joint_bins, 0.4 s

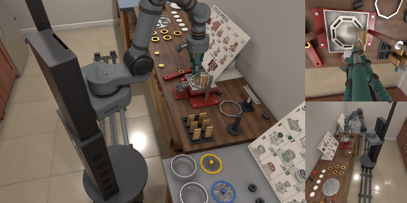R joints 27 -15 10 123 -21 53 -40, 481 -159 952, 3 -10 -99, 32 -94 10, 14. Torso joints 721. Base. Camera -219 -708 1648, 42 55 -72, 79 -62 -1

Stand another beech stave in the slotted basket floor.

127 128 129 133 128 118 134 0 128 128 128 128
